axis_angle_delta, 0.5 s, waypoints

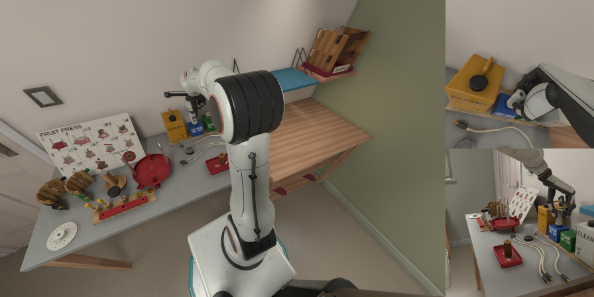R 703 -74 143, 1 2 -100, 95 -31 0, 21, tips 22 48 175, 34 93 178, 8 86 176, -13 57 86, -30 57 77. Camera 10 119 666, 57 -32 -76, -48 -88 0

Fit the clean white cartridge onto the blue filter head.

position: -0.2 -0.2 0.0; rotation: 0.62 -0.78 0.01 4.6; gripper: 0.6; thumb: 0.2 2.2 -0.7; index: -0.2 -1.4 -0.4; middle: 0.0 -0.9 -0.4; ring: -0.1 0.1 -0.4; little: 0.0 0.1 -0.4
